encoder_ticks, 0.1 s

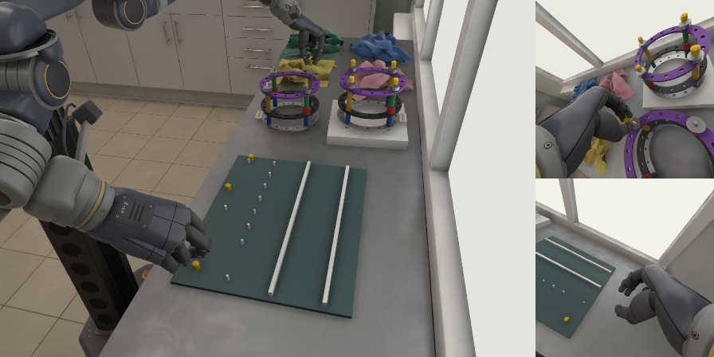R joints 95 62 -48 98 85 -96 2, 378 -452 231, 3 34 -94, 100 -9 0, 24, tips 15 27 125, 24 66 125, 7 67 125, -10 40 66, -22 39 60. L joints 62 91 -89 92 61 -69 58, 566 348 172, 0 0 -100, -92 -38 0, 6, tips 15 -35 124, 23 -56 125, 6 -57 126, -10 -42 56, -22 -42 51. Torso joints 655. Base. Camera 548 -823 641, -9 78 -62, 100 8 -4
3132,2757,1504,3159,3010,959,2075,24,15,27,125,24,66,125,7,67,125,-10,40,66,-22,39,60,2756,3089,1031,3093,2740,1265,2708,6,15,-35,124,23,-56,125,6,-57,126,-10,-42,56,-22,-42,51,655,0,0,2048

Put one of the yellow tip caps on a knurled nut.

3132,2757,1504,3159,3010,959,2075,24,15,27,124,24,67,125,6,67,125,-10,40,66,-21,39,60,2755,3088,1030,3094,2738,1265,2710,0,15,-44,122,23,-52,124,6,-52,124,-10,-43,56,-22,-42,52,655,0,0,2048
